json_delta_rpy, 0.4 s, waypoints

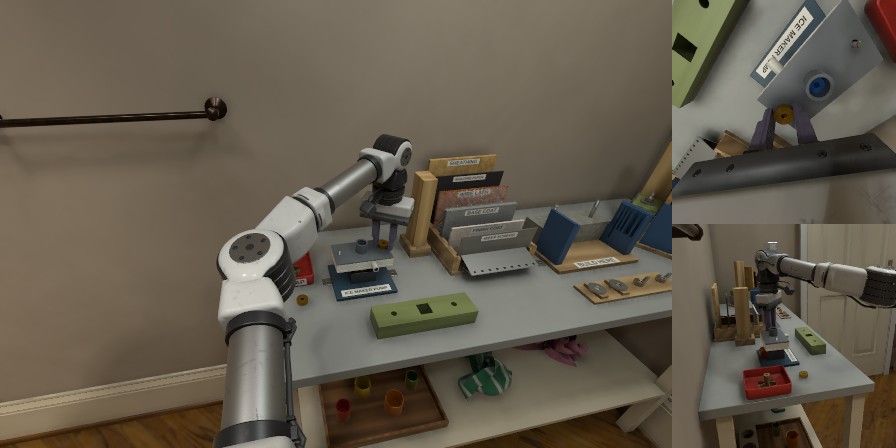R 737 -414 904, -1 -1 -100, 76 65 -1, 26. Camera 250 -40 1342, 75 -38 -54, -45 -89 0

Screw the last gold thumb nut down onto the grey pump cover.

{"arm": {"position": {"x": 0.7, "y": 1.2, "z": 2.0}, "rotation": {"roll": 0.0, "pitch": 0.0, "yaw": -0.5}, "grip": 0.34}}
